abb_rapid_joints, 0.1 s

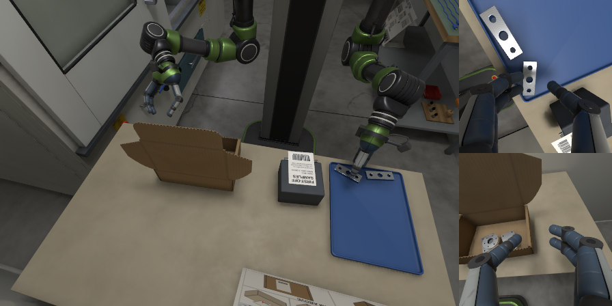R joints 52 -8 124 69 -107 45, 454 -395 956, 82 0 -57, 0 -100 0, 44, tips 0 -31 145, 12 30 147, -12 30 147. L joints 6 -12 126 21 -68 147, 471 227 866, 19 1 -98, 89 -41 17, 37, tips 0 28 145, 12 -27 146, -12 -27 146. Torso joints 604. Base. Camera 916 -29 1472, -55 -18 -82, -25 97 -4
T_ROB_R: MoveAbsJ [52.1,-8.1,123.9,68.9,-107.4,45.0], vmax, fine, tool0;
T_ROB_R: g_MoveTo 43.8;
T_ROB_R: Set_thumb [0.0,-31.0,145.4];
T_ROB_R: Set_index [11.5,29.7,146.8];
T_ROB_R: Set_middle [-11.5,30.0,146.5];
T_ROB_L: MoveAbsJ [6.5,-12.4,125.9,21.2,-67.8,147.4], vmax, fine, tool0;
T_ROB_L: g_MoveTo 37.3;
T_ROB_L: Set_thumb [0.0,27.8,145.5];
T_ROB_L: Set_index [11.5,-26.6,146.4];
T_ROB_L: Set_middle [-11.5,-26.8,146.5];
Set_torso [604.1];
Set_base [0.0,0.0,0.0];

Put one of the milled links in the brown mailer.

T_ROB_R: MoveAbsJ [52.2,-8.1,124.0,68.9,-107.4,45.0], vmax, fine, tool0;
T_ROB_R: g_MoveTo 44.2;
T_ROB_R: Set_thumb [0.0,-31.0,144.9];
T_ROB_R: Set_index [11.5,30.1,146.9];
T_ROB_R: Set_middle [-11.5,30.0,147.1];
T_ROB_L: MoveAbsJ [6.2,-12.1,124.9,20.1,-68.1,148.2], vmax, fine, tool0;
T_ROB_L: g_MoveTo 37.7;
T_ROB_L: Set_thumb [0.0,28.6,145.7];
T_ROB_L: Set_index [11.5,-26.7,146.6];
T_ROB_L: Set_middle [-11.5,-26.9,146.7];
Set_base [-0.1,-0.2,0.0];
